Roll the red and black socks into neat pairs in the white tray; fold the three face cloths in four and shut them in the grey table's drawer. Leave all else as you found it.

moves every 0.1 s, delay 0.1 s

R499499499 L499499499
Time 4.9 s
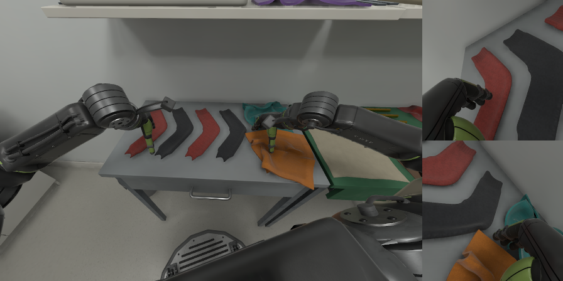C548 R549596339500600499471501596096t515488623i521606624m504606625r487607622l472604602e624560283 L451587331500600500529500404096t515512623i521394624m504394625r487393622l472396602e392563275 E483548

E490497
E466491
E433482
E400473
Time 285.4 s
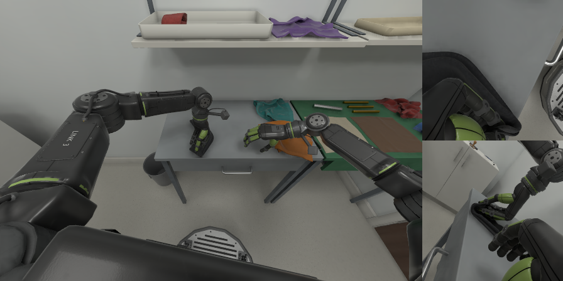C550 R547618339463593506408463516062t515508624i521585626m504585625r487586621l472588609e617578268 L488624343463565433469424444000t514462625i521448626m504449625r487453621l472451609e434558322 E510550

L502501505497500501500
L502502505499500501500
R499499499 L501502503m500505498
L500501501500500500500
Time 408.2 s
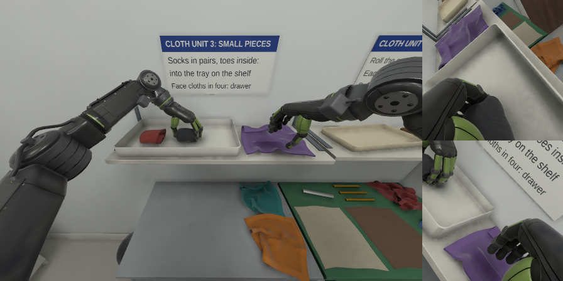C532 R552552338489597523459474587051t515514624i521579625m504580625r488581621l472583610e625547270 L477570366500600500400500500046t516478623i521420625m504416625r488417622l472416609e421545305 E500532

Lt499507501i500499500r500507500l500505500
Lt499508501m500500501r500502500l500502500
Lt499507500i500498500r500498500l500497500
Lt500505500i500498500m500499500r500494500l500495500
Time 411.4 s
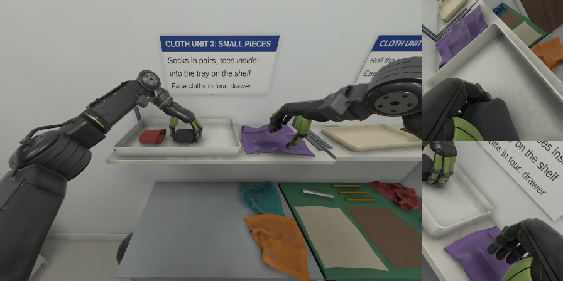C532 R552552338489597523459474587051t515514624i521579625m504580625r488581621l472583610e625547270 L477570366500600500400500500070t515496624i521411625m504411625r487410622l473411609e421545305 E500532

Lt500502500l500497499
hold
Lt500502500i500498500m500498500r500497500l500497499
L499498499
Lt500502500i500498500
hold
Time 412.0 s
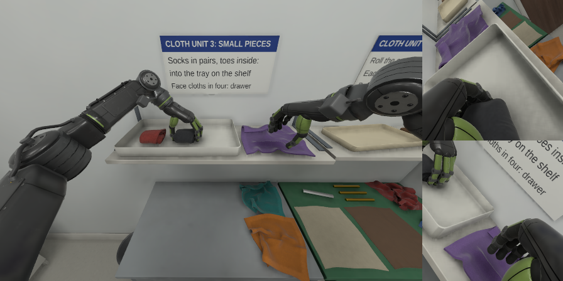C532 R552552338489597523459474587051t515514624i521579625m504580625r488581621l472583610e625547270 L477570366500600500400500500075t515498624i521408625m504408625r487407622l473406608e421545305 E500532

L499499498t500503500i500497500m500497500r500498500l500498499
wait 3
Lt500503500i500497500m500498500r500497500l499496498
L499498498
L499496498t500504500i500496500m500496500r500496500l499494497
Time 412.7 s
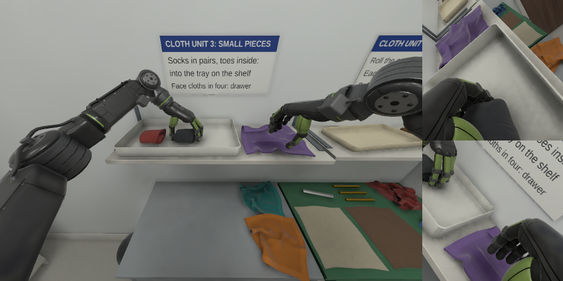C532 R552552338489597523459474587051t515514624i521579625m504580625r488581621l472583610e625547270 L477570366500600500400500500085t515504624i521403625m504404625r487403622l473406607e421545305 E500532

L499492498e504492501
L499489498t500503500i500497500m500495500r500496500l499494497
L499485499l499494497
L499483498t500503500i500497500m500496501r500496500l499494497
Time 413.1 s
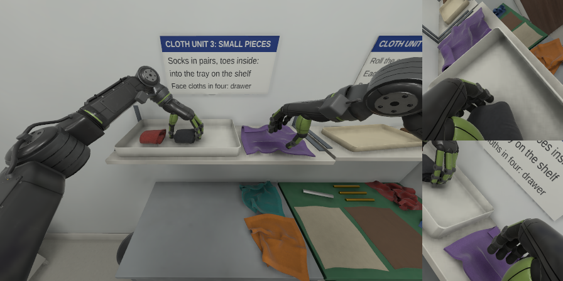C532 R552552338489597524459474587051t515514624i521579625m504580625r488581621l472583610e625547270 L477566366500600500400500500093t515507624i521399625m504399625r487399622l473403606e422542305 E500532

L499482498m500498500
L498481498t501503499i500497499m500497500r500496499l500495497
L495483498l500496498
L491486497t500503499l500496498
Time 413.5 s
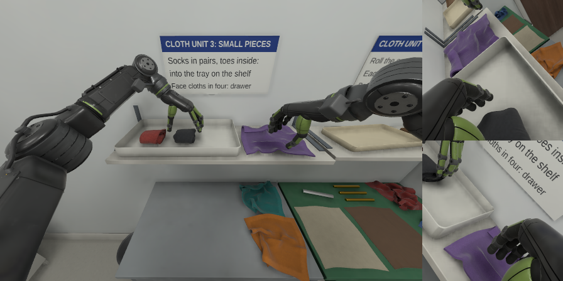C532 R552552338489597523459474587051t515514624i521579625m504580625r488581621l472583610e625547270 L476558365500600500400500500096t515510624i521396625m504395625r487395621l473399604e425538305 E500532

L486490497
L483494498i500499500m500499500
L481496498
L481497497
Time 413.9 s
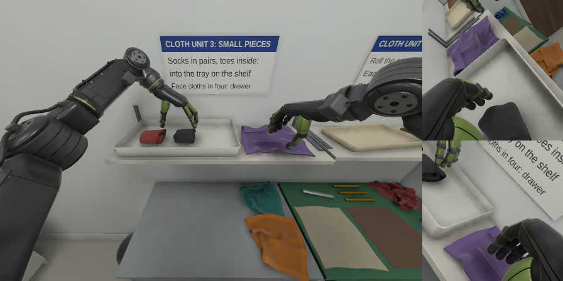C532 R552552338489597523459474587051t515514624i521579625m504580625r488581621l472583610e625547270 L470555365500600500400500500096t515512623i521394624m504394625r487394621l472396603e423537304 E500532

L481497497
L481498498
L481498498
L481499498
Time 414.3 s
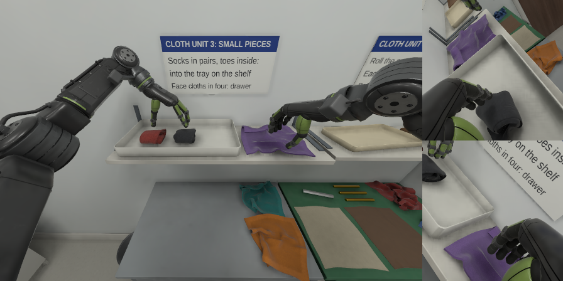C532 R552552338489597523459474587051t515514624i521579625m504580625r488581621l472583610e625547270 L462555365500600500400500500096t515512623i521394624m504394625r487394621l472396603e419537303 E500532

L481500497
L482500497e495497498
L482501498
L482501498
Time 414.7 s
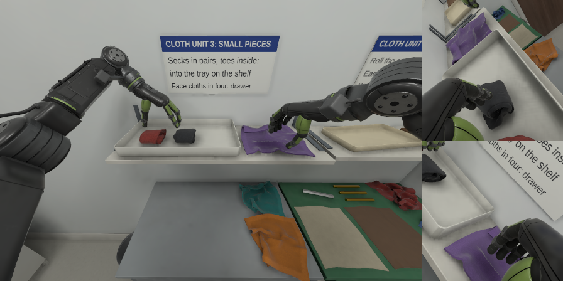C532 R552552338489597523459474587051t515514624i521579625m504580625r488581621l472583610e625547270 L454555365500600500400500500096t515512623i521394624m504394625r487394621l472396603e416536301 E500532

L482502498
L481502498
L482503498
L483504498
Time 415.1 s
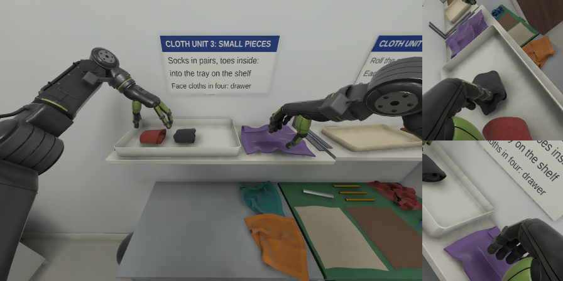C532 R552552338489597523459474587051t515514624i521579625m504580625r488581621l472583610e625547270 L447556365500600500400500500096t515512623i521394624m504394625r487394621l472396603e413537300 E500532

L489502498
L496500498
hold
hold
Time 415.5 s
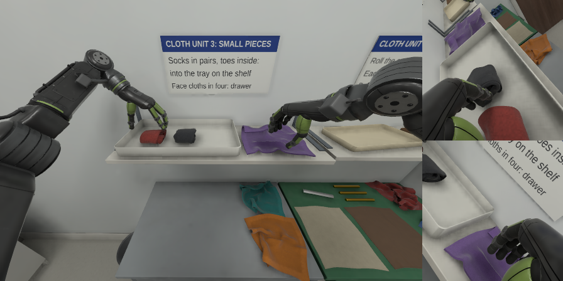C532 R552552338489597523459474587051t515514624i521579625m504580625r487581621l472583610e625547270 L444557364500600500400500500096t515512623i521394624m504394625r487394621l472396603e412538300 E500532

hold
hold
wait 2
L501504498
L501509498
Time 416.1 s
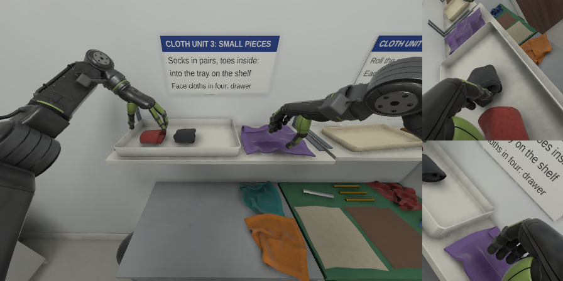C532 R552552338489597523459474587051t515514624i521579625m504580625r488581621l472583610e625547270 L444558364500600500400500500096t515512623i521394624m504394625r487394621l472396603e412538300 E500532

L500511498
L499510498
L500510499
L500510498
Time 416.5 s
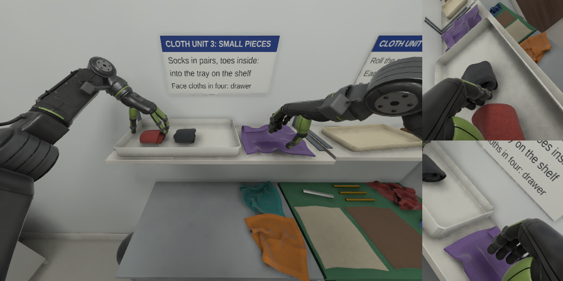C532 R552552338489597523459474587051t515514624i521579625m504580625r488581621l472583610e625547270 L445563364500600500400500500096t515512623i521394624m504394625r487394621l472396603e410542300 E500532

L500510498
L500510498
L500511499
L499510499t500499500i500501500m500501500e498502499
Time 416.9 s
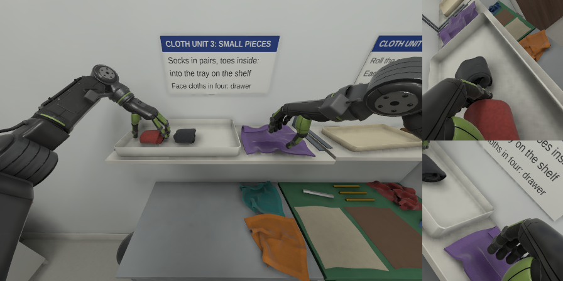C532 R552552338489597523459474587051t515514624i521579625m504580625r488581621l472583610e625547270 L445568364500600500400500500096t515512623i521394624m504394625r487394621l472396603e408545299 E500532

L499507498e498502499
L499503498e500501501
L500501498
hold
